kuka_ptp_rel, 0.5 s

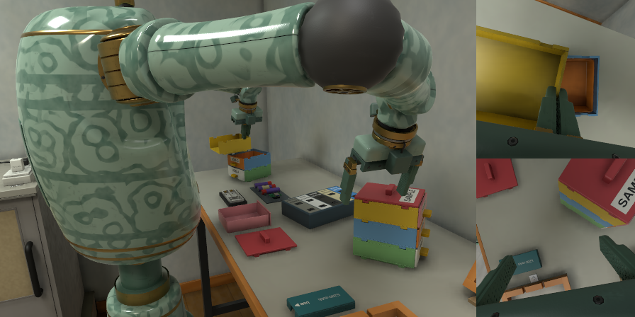R joints 100 62 -110 107 -96 71 -67, 441 -257 200, 3 35 -94, 100 -8 1, 110. L joints 80 70 -88 86 -143 102 82, 448 536 165, -2 31 -95, 100 9 1, 2. Torso joints 425. Base. Camera 10 -809 454, 28 93 -25, 95 -30 -6

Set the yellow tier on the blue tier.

L: PTP_REL {A1 0.67, A2 -5.54, A3 0.52, A4 -9.80, A5 -0.13, A6 3.55, A7 3.64}
L: GRIP(0.0)
